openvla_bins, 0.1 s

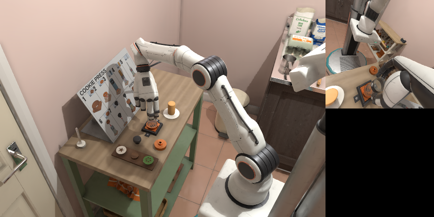R -52 9 1363, 0 73 69, 17 67 -72, 56, tips 21 28 176, 33 104 178, 9 106 178, -14 58 89, -31 56 78. Base. Camera 1057, 0 -73 -68

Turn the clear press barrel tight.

128 128 128 128 119 119 105 128 128 128 128 128 128 128 128 128 128 128 129 128 128 128 128 128 128
